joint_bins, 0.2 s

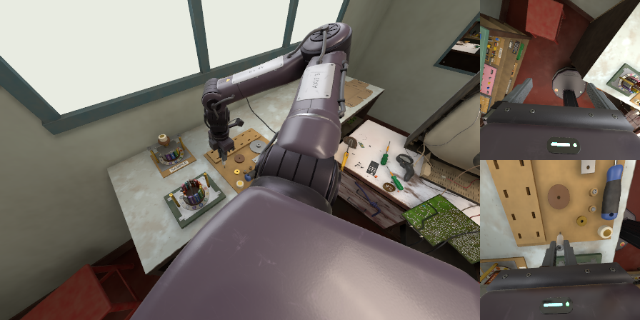R joints -6 107 -13 116 -65 7 50, 355 -440 89, 0 0 -100, -91 41 0, 14. L joints 146 26 -133 95 -75 48 146, 495 179 336, 0 0 -100, 0 -100 0, 110. Torso joints 727. Base. Head -63 50. Camera 90 -71 613, 28 -57 -77, -89 -45 0

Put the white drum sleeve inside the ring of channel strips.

137 137 144 139 113 143 141 18 128 128 128 128 128 128 128 255 128 128 128 128 128 128
